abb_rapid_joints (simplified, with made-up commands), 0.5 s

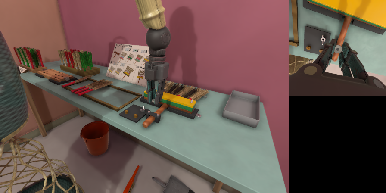R joints 150 8 -14 126 -1 -23 -27, 573 -371 97, 1 0 -100, 19 -98 1, 20. Torso joints 618. Base. Camera 175 -690 355, 65 62 -45, 70 -72 2
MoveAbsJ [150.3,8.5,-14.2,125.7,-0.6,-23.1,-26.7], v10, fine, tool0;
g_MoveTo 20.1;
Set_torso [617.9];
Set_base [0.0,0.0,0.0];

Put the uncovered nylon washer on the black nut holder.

MoveAbsJ [148.5,7.1,-11.5,135.6,0.6,-12.1,-24.8], v200, fine, tool0;
g_MoveTo 15.4;
